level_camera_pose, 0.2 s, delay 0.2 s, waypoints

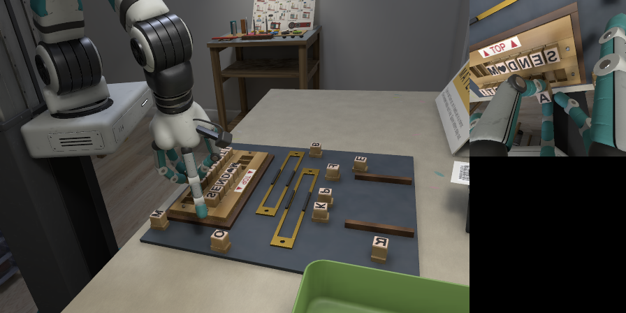R -116 329 609, -1 97 24, -100 -3 5, 21, tips 0 -19 146, 106 -35 135, 11 15 146, -12 15 147, -109 -36 132. Base. Camera 408, -4 45 89, 100 10 0
R471582402499597524400497505021t500500500i500500500m500500500r500500500l500500500 B500500500

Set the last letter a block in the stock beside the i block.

R471588402497597524400496504020t500502500i504499496r501499500 B500501500
